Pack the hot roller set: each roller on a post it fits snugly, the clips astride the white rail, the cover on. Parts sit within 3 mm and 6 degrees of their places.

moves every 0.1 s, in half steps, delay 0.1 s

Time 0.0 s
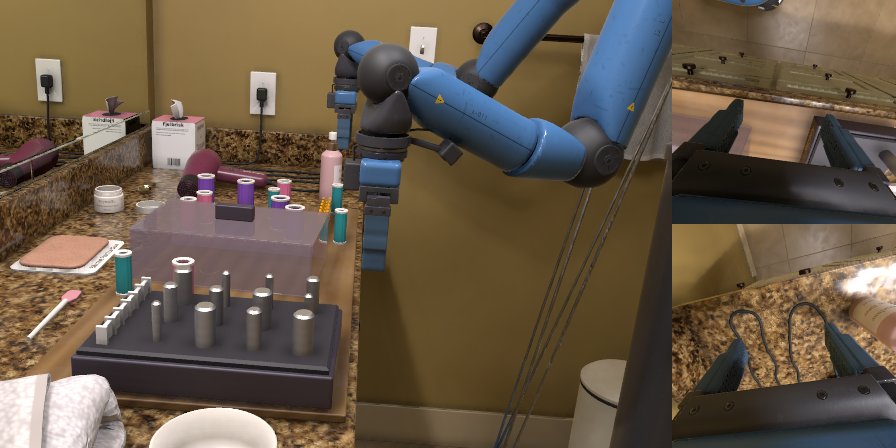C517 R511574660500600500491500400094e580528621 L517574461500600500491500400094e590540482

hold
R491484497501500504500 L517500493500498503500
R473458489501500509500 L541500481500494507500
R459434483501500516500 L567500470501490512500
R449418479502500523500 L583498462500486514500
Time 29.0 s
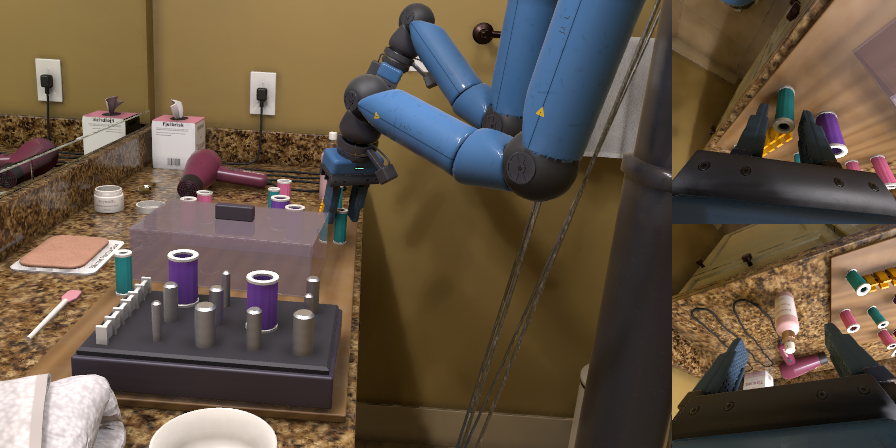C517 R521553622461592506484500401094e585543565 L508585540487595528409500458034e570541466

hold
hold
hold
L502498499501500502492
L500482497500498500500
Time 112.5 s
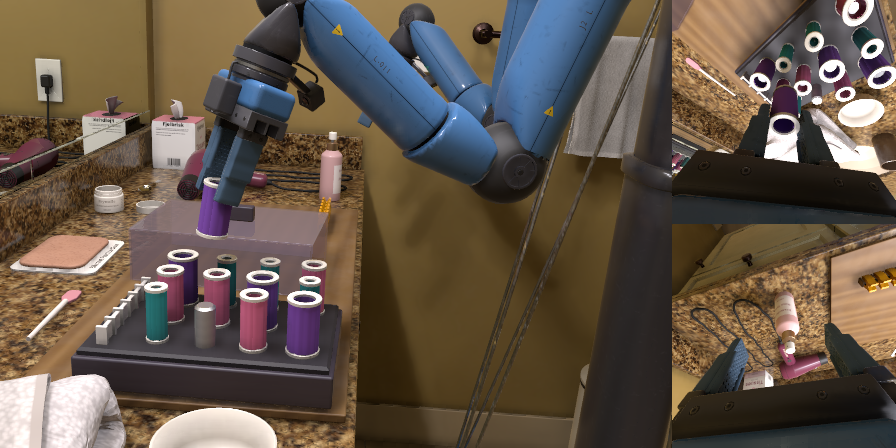C517 R521553622461592506484500401094e585543565 L469549426471594485562507422035e552538447

L497540426501484492500
L500542458504490485500
L504534488505494479500
L504518499502498486500
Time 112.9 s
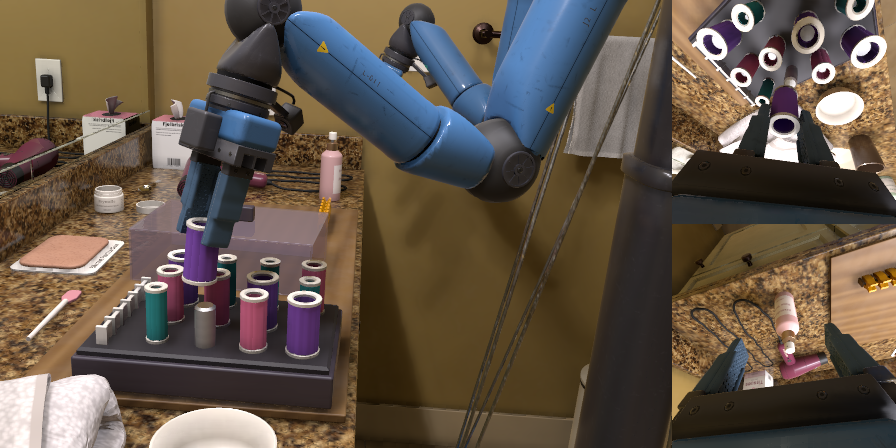C517 R521553622461592506484500401094e585543565 L469557413481597485570502429035e548536444

hold
hold
hold
L501512502502500499500
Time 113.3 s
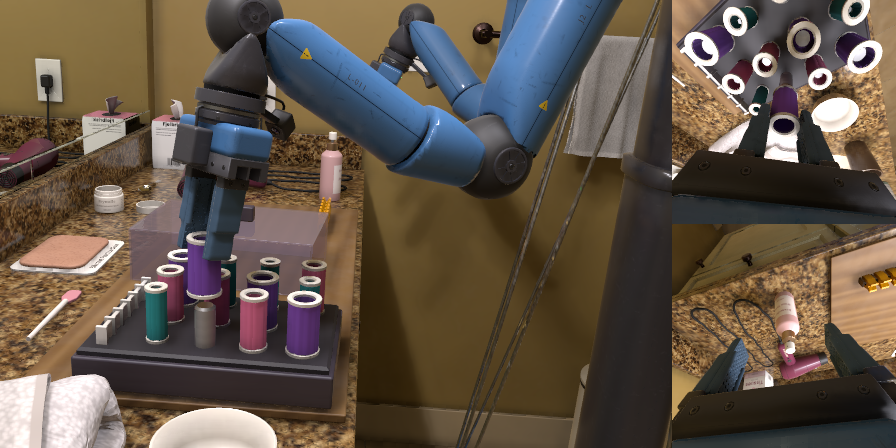C517 R521553622461592506484500401094e585543565 L470559413485598485570500429035e547536444

L500526503
L500532500502500499500
L500534500
L501536502
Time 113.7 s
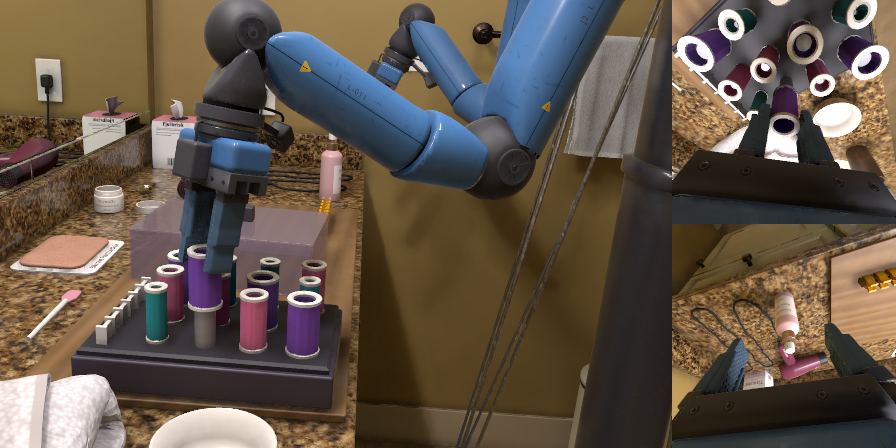C517 R521553622461592506484500401094e585543565 L470564413486598486570500429035e549536444

L501538502
L500534500
L500528500500500500510
L500514500500500500508
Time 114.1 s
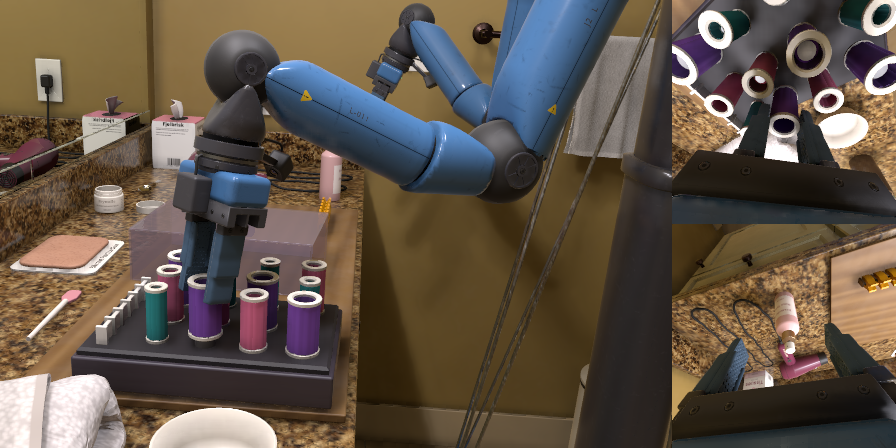C517 R521553622461592506484500401094e585543565 L470572413486598486571500429035e551537445

hold
hold
L501494502
L501472502
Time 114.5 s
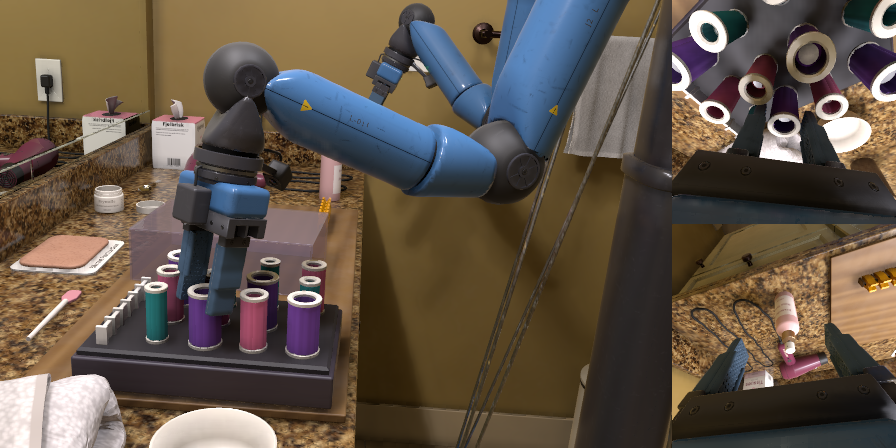C517 R521553622461592506484500401094e585543565 L470573413486598486571500429043e551537445

L502450506500504500500
L507448531500514500500
L513460561500526500500
L517478581500532500500
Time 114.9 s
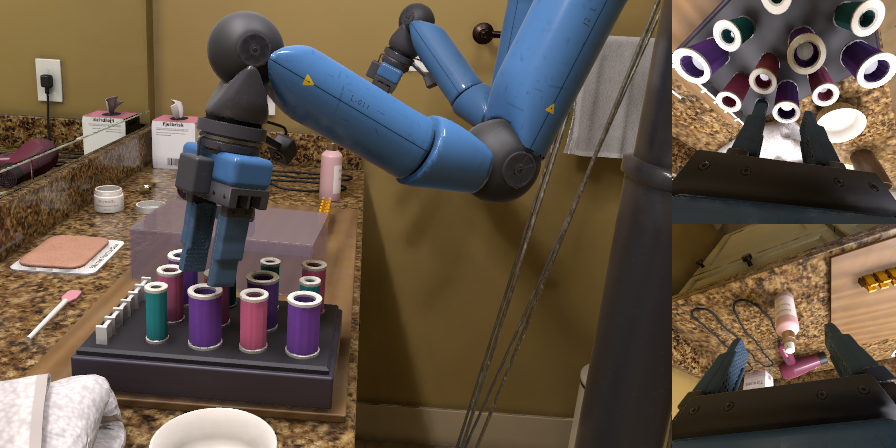C517 R521553622461592507484500401094e585543565 L471564418485598487565500424043e551537446

L517492588502534499490
L518500585502536499500
L516504579500538500500
L515506575500536500500
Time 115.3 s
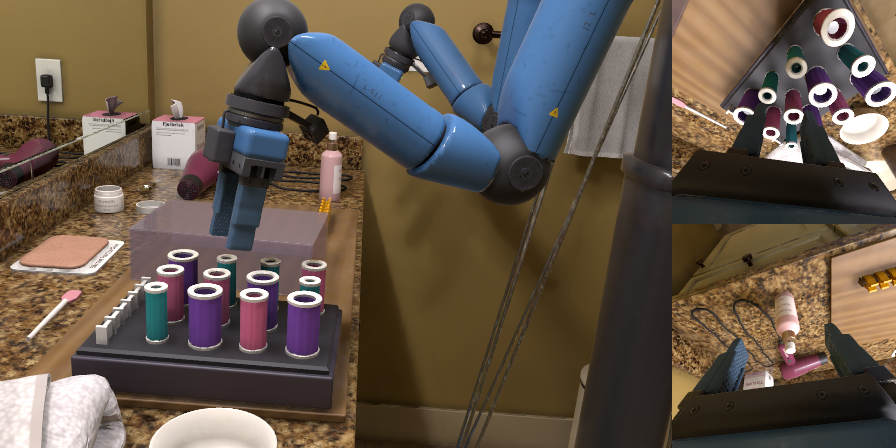C517 R521553622461592506484500401094e585543565 L475562437482598492543500410043e557540451

L514506573502536499500
L513506571502536499500
L514506569500536500500
L515506567500536500500
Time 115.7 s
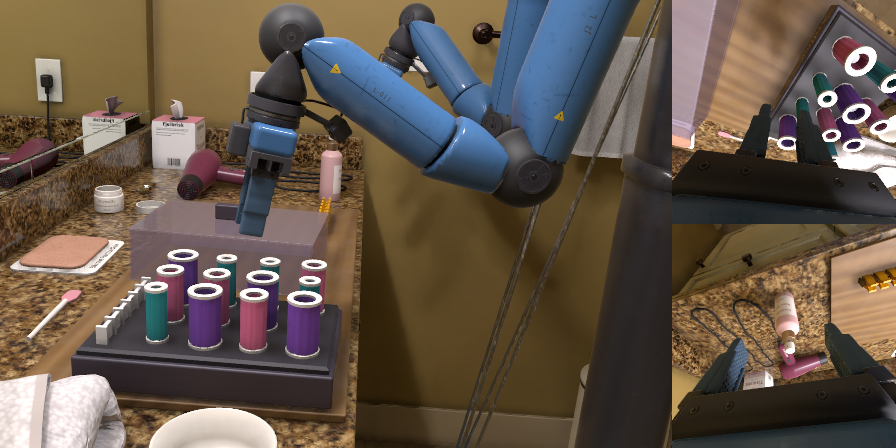C517 R521553622461592507484500401094e585543565 L478564453481598497516500401033e562541455

L514504566502536499500
L513506564502536499500
L515506563502536499500
L515506563500536500500
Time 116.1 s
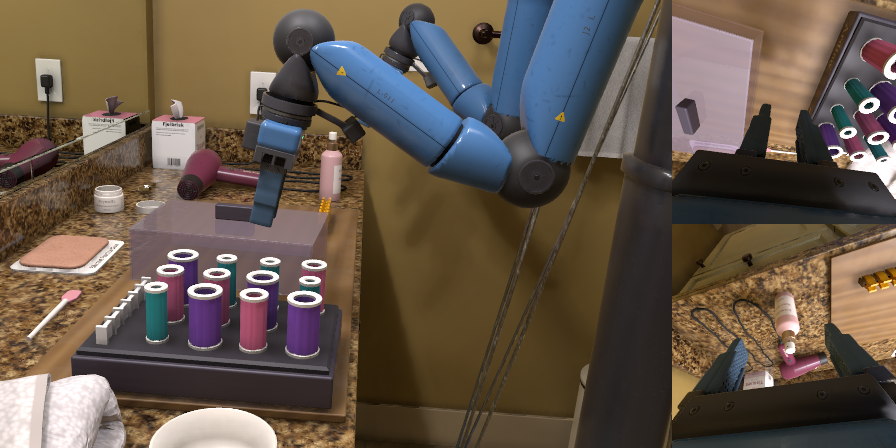C517 R521553622461592506484500401094e585543565 L481565467481598502488500401033e564541457

L513504561500536500500
L513504561502536499500
L515506563502536499500
L513506561500536500500
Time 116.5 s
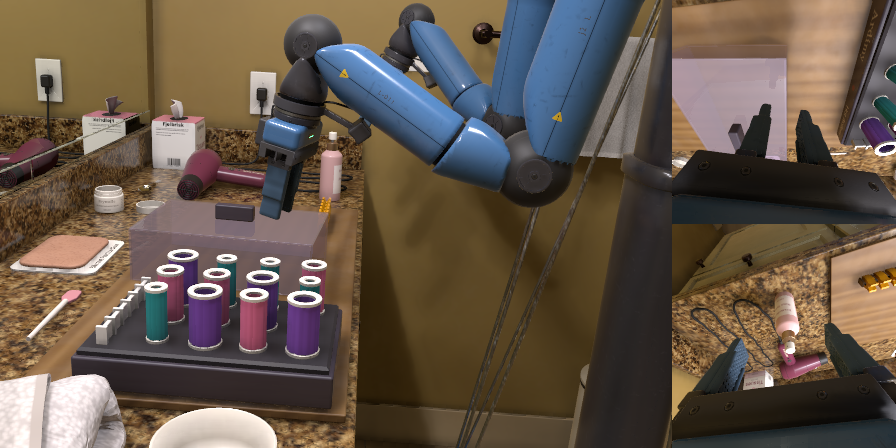C517 R521553622461592506484500401094e585543565 L484566481483598507462500408033e565541459

L513504561500536500500
L515504563500536500500
L515506563500536500500
L515506563502536499500
